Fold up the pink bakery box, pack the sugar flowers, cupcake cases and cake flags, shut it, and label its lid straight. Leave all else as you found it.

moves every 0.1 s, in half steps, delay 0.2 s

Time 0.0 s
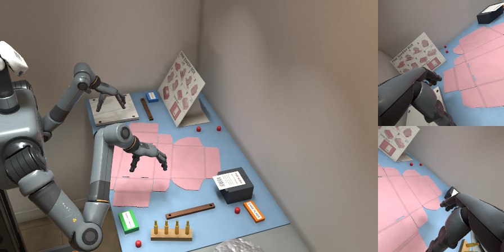C537 R467756526500600500593501537096t517487622i529606624m506607625r482607621e425762447 L416760627500600499407500464096t517513622i529394623m506393625r482393621e338778601

hold
R500494500 L500494500
R500480500e500482500 L500480500e500482500
R500464500e499464499 L500464500e499464499
R499454499e501456501 L500454500e501456501
R499450499e504456504 L499450499e507458504
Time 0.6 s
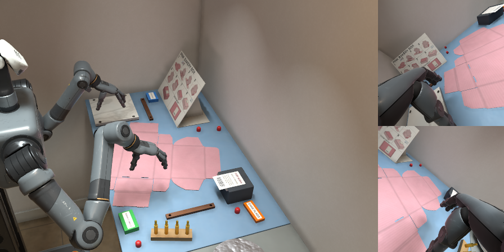C537 R468752526500600500593500537096t517487622i529606624m506607625r482607621e425758447 L416756627500600500407500464096t517513622i529394623m506393625r482393621e338774601

R500452500e504458504 L500452500e504458504
R501458501e500458500 L500458500e500458500
R500468500e496460496 L500468500e491460494
R499482499e493472493 L500482500e489472492
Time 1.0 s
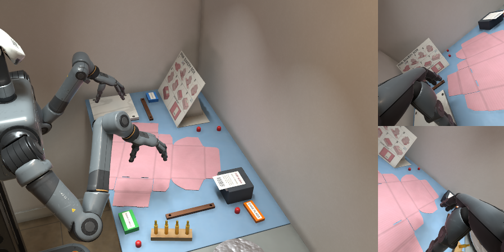C537 R467741526499600500593501537096t517487622i529606624m506607625r482607621e426748448 L416745627500600500407500464096t517513622i529394623m506393625r482393621e339765602

hold
hold
R501500501
hold
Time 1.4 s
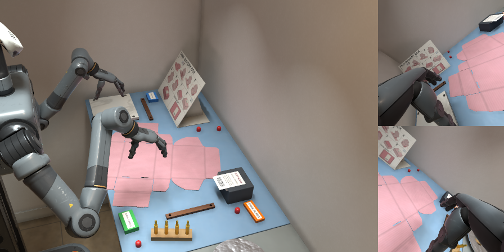C537 R467739526499600500593501537096t517487622i529606623m506607625r482607621e425745447 L416743627500600500407500464096t517513622i529394623m506393625r482393621e338761601

hold
B500500496
B500500487
B500500474
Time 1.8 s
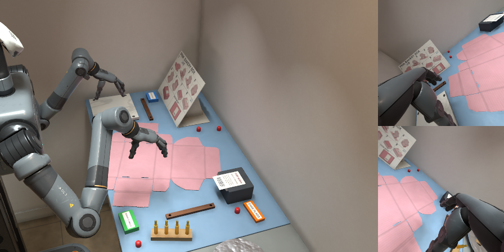C537 R467739526500600500593501536096t517487622i529606623m506607625r482607621e425745447 L416743627500600499406500465096t517513622i529394623m506393625r482393621e338761601

B499500460
R501500496 L501500496 B499500449
B499500440
L500498497 B499500434
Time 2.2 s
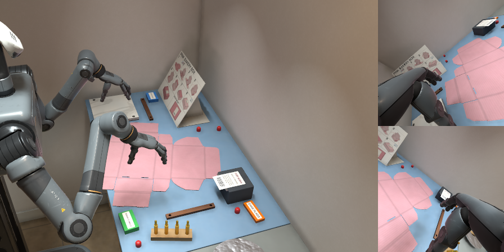C537 R468739515499600500596501528096t517487622i529606623m506607625r482607621e420745442 L425743621500600499404500473096t517513622i529394623m506393625r482393621e343761601

R499500499 B499500429
B499500424
L501500499 B499500423
B499500425
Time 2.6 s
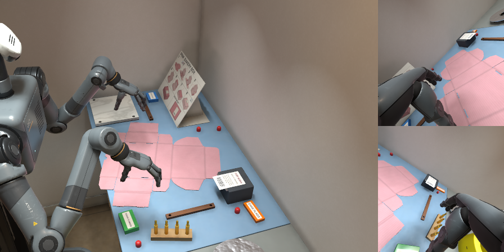C537 R464739489499600500600501508096t517487622i529606623m506607625r482607621e403745428 L444743601500600499400500493096t517513622i529394623m506393625r482393621e359761599

B499500428
B498500433
B499500442
L497498503 B499500452
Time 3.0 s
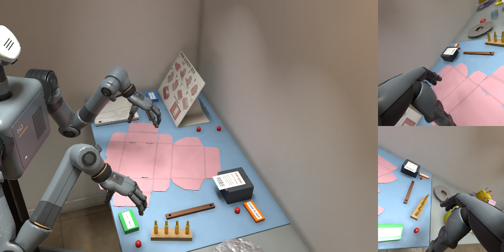C537 R453739459499600500599501483096t517487622i529606623m506607625r482607621e375745414 L462743572500600500402500518096t517513622i529394623m506393625r482393621e381761591

B499500463
R501500501 B500500475
L500500503 B500500488
R504500504 L500502506 B498500501
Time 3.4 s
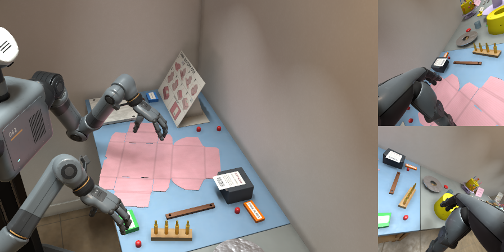C537 R445739446500600500596501472096t517487622i529606623m506607625r482607621e363745410 L467743558500600500404500530096t517513622i529394623m506393625r482393621e389761585

B493500515
B487500529
R496496504 B481499541
B476499552
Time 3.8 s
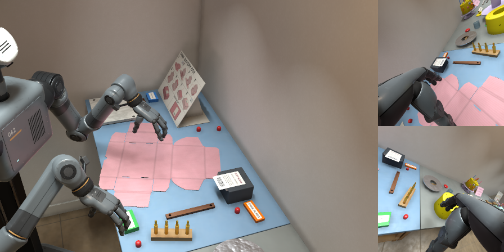C537 R445740449499600500596501474096t517487622i529606623m506607625r482607621e363745411 L465744561499600500404499528096t517513622i529394623m506393625r482393621e387761586

L496498504 B471498561
B467498567
B465498572
R496498501 B464497573
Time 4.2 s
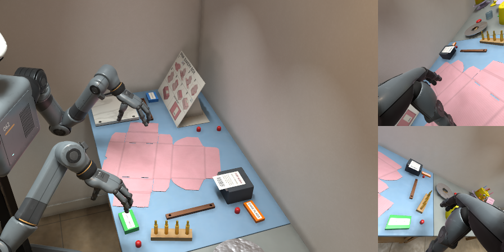C537 R444739470499600500599501490096t517487622i529606623m506607625r482607621e369745418 L444743584499600500401499511096t517513622i529394623m506393625r482393621e366761595

B464497573
B466498570
B468498564
B472498558
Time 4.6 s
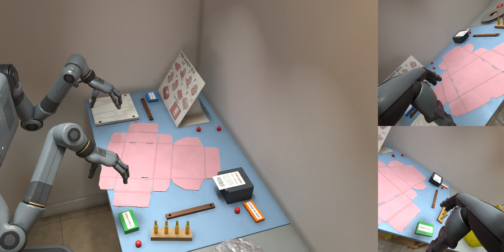C537 R435739498499600500599501513096t517487622i529606623m506607625r482607621e375745430 L410743609500600499401500489096t517513622i529394623m506393625r482393621e332761602

B476498549
R503502497 L503500497 B482499536
B488499523
R506502497 B494499511
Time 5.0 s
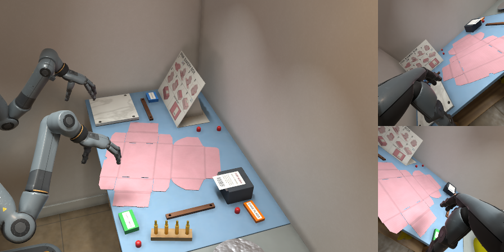C537 R424739518500600500595500530096t517487622i529606623m506607625r482607621e378745442 L379743623500600499404500471096t517513622i529394623m506393625r482393621e300761601

R506502497 L507500499
hold
hold
hold
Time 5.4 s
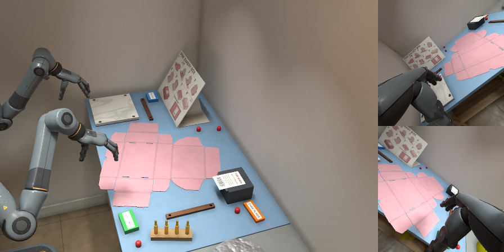C537 R423739519500600500595501532096t517487622i529606623m506607625r482607621e377745443 L377743623500600500405500469096t517513622i529394623m506393625r482393621e297761601

hold
hold
hold
B500500500
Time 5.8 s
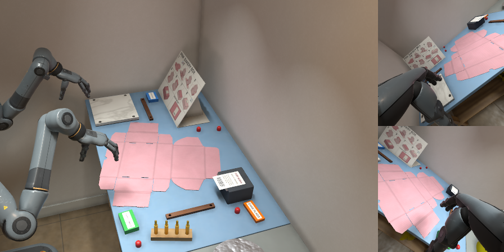C537 R423739519500600500595501532096t517487622i529606623m506607625r482607621e377745443 L377743623500600500405500469096t517513622i529394623m506393625r482393621e298761601

Lt509495502i500496498m500499500
Lt540471501i502485493m500489498r500496499
Lt559440486i503476486m500477494r499485494
Lt550416466i503470479m500463483r498477488
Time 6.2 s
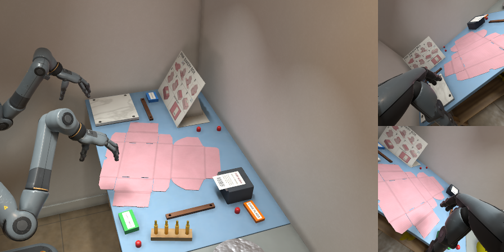C537 R424739519499600500595501532096t517487622i529606623m506607625r482607621e377745443 L377743623500600500405500469096t522510623i529393623m506392625r482393621e298761601

Lt509411453i503473477m500466480r497474484
Lt485438464i502485485m500482487
Lm500492492r499488490
Lt487490495i500497496m500496496r499491491
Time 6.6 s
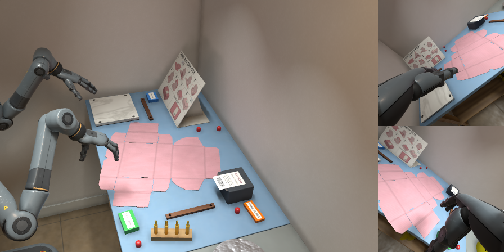C537 R424739519499600500595501532096t517487622i529606623m506607625r482607621e377745443 L377743623500600500405500469037t573409580i533360600m506351606r479364606e298761601

Lt492495498
Rt509505502i500504498m500501500
Rt540529501i502515493m500511498r500505499 Lt497498499r500499499
Rt559560486i503524486m500523494r499515494
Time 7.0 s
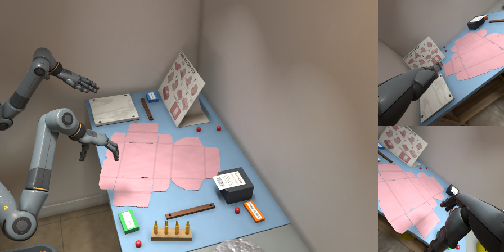C537 R424739519500600500595501532096t517487622i529606623m506607625r482607621e377745443 L377743623500600500405500469028t560398575i533360600m506347602r478356597e298761601

Rt550584466i503530479m500537483r498523488
Rt509589453i503527477m500533480r497526483
Rt485562464i502515485m500518487r498518487
Rm500508493r499513490
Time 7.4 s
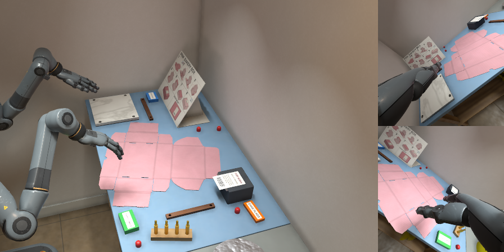C537 R424739519499600500595501532064t582554603i532631609m506637615r480625613e377745443 L377743623500600500405500469027t558397574i533360600m506347602r478356597e298761601

Rt487510495i500503496m500504497r499508492
Rt492505498m500504497
R509518508500490500500m500502498r500501498 L525514503500508500500
R519542521501474501500t497502499r500499500 L558536507499520499500
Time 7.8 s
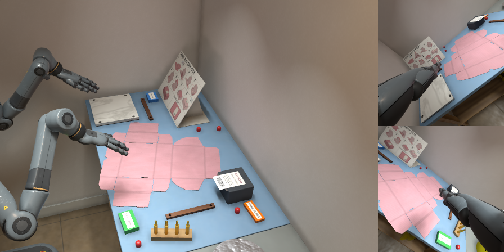C537 R424739519500600500595501532029t562601575i533640600m506652603r478642600e377745443 L377743623500600500405500469027t558397574i533360600m506347602r478356597e298761601

R526556528503466500500r500503496 L578548509499528499500
R528558528503464500500 L583552509499530499500
R526558528503462500500 L582552508497528497500
R524558530503462500500 L582550508497528497500
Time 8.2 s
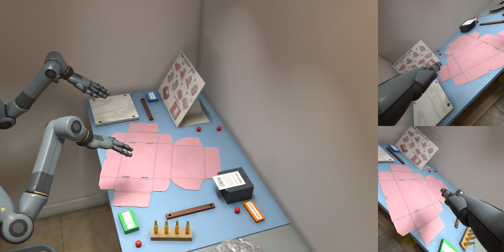C537 R428748524499600501587500550027t558603574i533640600m506653602r479640602e375746441 L390751625500600499401500484027t558397574i533360600m506347602r478356597e301761602

R526558528503464500500 L582548508499530496500
R526558528504464501500 L583548509499530496500
R527558530506464500500 L583550509497528497500
R527558530504464499500 L582550508499528499500
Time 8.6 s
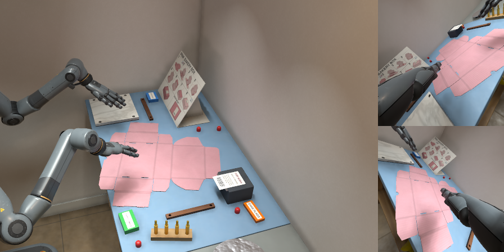C537 R433760530498600502570500572027t558603574i533640600m506653602r479641601e375746440 L407762626500600497400501506027t558397574i533360600m506347602r478356597e309758606

R526556528503464500500 L582550508500528497500
R526556528503464500500 L582550508499528496500
R527556530503464500500 L582550508499528496500
R526554528503466500500 L582548508499530496500
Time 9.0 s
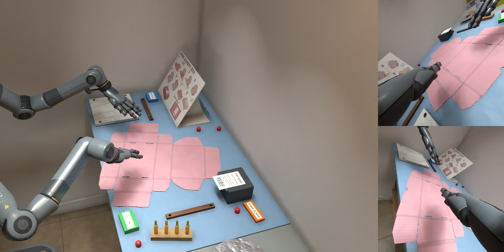C537 R439773537497600504547498588027t558603574i533640600m506653602r479641601e378745443 L425773628500600495404501527027t558397574i533360600m506347602r478356597e322752610

R517538520503476500500 L558534504499520496500
R507514507 L523512500500508497500
R497500500501498499500 L501500499
hold
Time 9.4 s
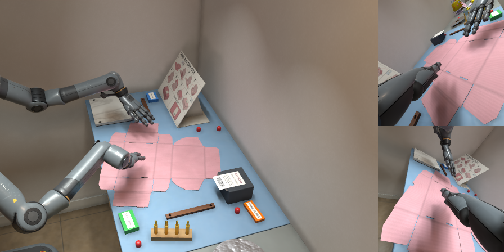C537 R444783542495600504527497596027t558603574i533640600m506653602r479641601e383743449 L440782629500600494410503543027t558397574i533360600m506347602r478356597e337743612

R499500499
R501520501 L503520500
R501546501 L503546500
R499556499 L501558499
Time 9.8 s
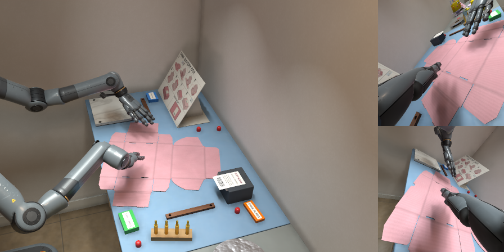C537 R443783542496600505527496596027t558603574i533640600m506653602r478641601e383743449 L439782629501600494410504544027t558397574i533360600m506347602r478356597e337743612

R499552499 L499554499
R499544501500500500500 L499544499500500500500
R497540500 L499538499
R500532500 L501534499
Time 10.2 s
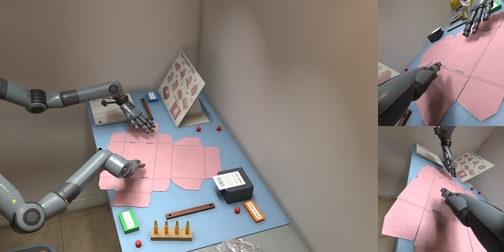C537 R443796542496600505527497596027t558603574i533640600m506653602r479641601e381746451 L440795629501600494410504543027t558397574i533360600m506347602r478356597e338743610

R500528500 L501530499
R499520499 L500518500
Rr500502496
hold
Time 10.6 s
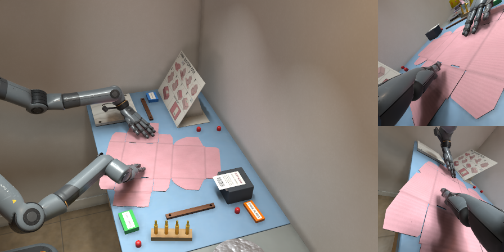C537 R443800542497600506527495596028t558603574i533641599m506654600r478643599e379747451 L440800629502600494410505543028t558397574i533360600m506346600r478356597e339743609

Rr500501497
Ri500502496m500497503r500501497 Li500497496m500502503
R493508496494496503500i500503496r500501497 L487508496500498503500m500503503
R484508490494492503500i500503495m500497504r500501496 L469514492500494503500i500497495m500502502
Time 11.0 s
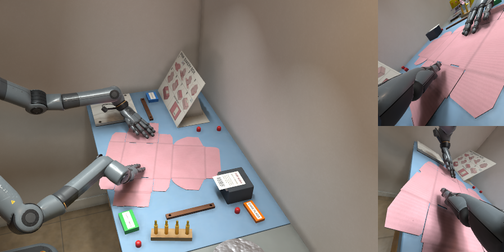C537 R443801542497600507528494596028t558603574i533641599m506655599r478644598e379747451 L440800629503600493410505543028t558397574i533359599m506346600r478356597e338744609

R477508486496488504500i500502495 L452514486501492504500i500498496m500502502e446544483
R476506485496488504500i500502495m500496505r500498499 L442512482501490504500i500498496m500505505
R476504485494488503500r500501497 L439510479500490506500i500498496r500501501
R477506486494488503500i500501500m500494507r500501500 L439510479500490506500i500498496m500506506
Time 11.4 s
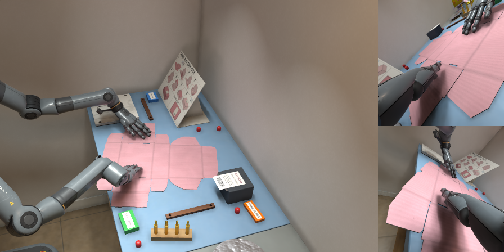C537 R439801540497600507521494597030t558603574i533643596m506656598r478644595e378747448 L431801626504600494407506537029t558397574i533358598m506344598r478354596e327752606

R477506486496486501500i500500502 L439510479500490506500i500498496m500504505
R476506485496486501500i500499503m500493508r500501501 L439510479501490507500i500499495m500507508r500502502
R474506486494488503500r500498504 L439510479501490507500i500498495
R474506486494488503500m500492508r500498503 L440510478500490506500i500499496m500508509r500503503
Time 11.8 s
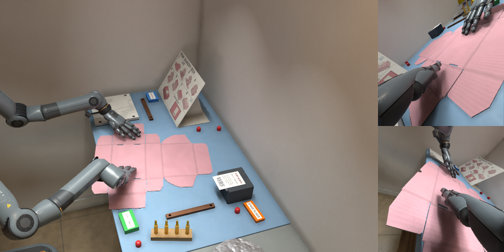C537 R435801537496600506514494599030t558603574i533644595m506655598r478646594e377747445 L421801622505600494405507530029t558397574i533357597m506344597r478354595e316758603

R476506485496486501500m500492509 L440510478499490507500i500501501m500508509
R476508485494486503500m500492509 L440510478499490507500m500506508
R476508485494486503500 L439510479500488508500m500507508r500502503
R474508486494488503500m500492509 L439510476500488508500i500502503m500507509r500503503
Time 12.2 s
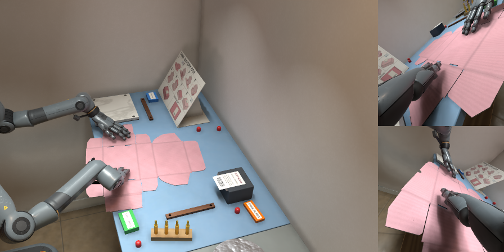C537 R431801534496600506506494600029t558603574i533643597m506654600r478644597e375746442 L409801618506600494403507522029t558397574i533357594m506345599r478356596e303762597

R474508486493488501500m500491509 L439510476499490507500m500509510
R474508486493486501500 L440512478499490507500
R480510489m500491509 L457512483500492508500i500499500m500508509r500503504
R490510493494494503500 L479512493m500508509r500502503
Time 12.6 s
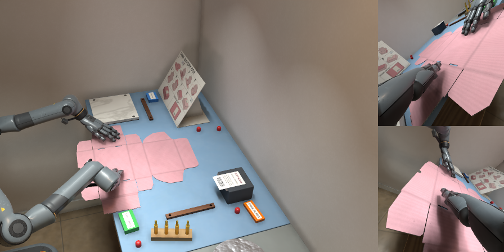C537 R425800532495600506496494600029t558603574i533643597m506654600r478644597e374745438 L395801612507600494401507513028t558397574i533359597m506345599r478356597e287764588

Rm500491510 Li500499499m500509510
Lm500509510
hold
Rm500490510 B494500500
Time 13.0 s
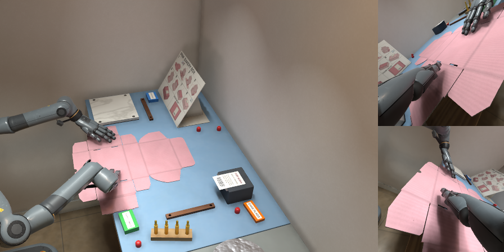C537 R424801531495600506495493600029t558603574i533643597m506654600r478644597e374745438 L393801612507600495401507512029t558397574i533358597m506345599r478356597e285764587

Lm500509510 B482500500
R493508499 Lm500510510 B472500500
Rm500489511 B473500499
Rm500489511 Lm500511511 B485500499
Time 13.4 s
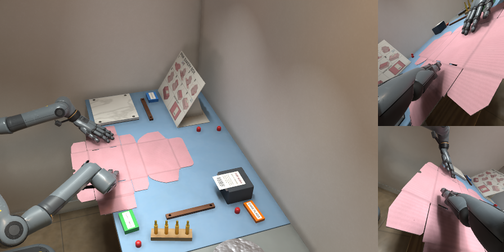C537 R419801530494600507495493600029t558603574i533643597m506654600r478644597e367745436 L387801610507600495401507511029t558397574i533358596m506345599r478355596e278764585

Lm500512511
R513514501493498501500m500491509
Lm500511510
Rm500491509 Lm500512511r500500499
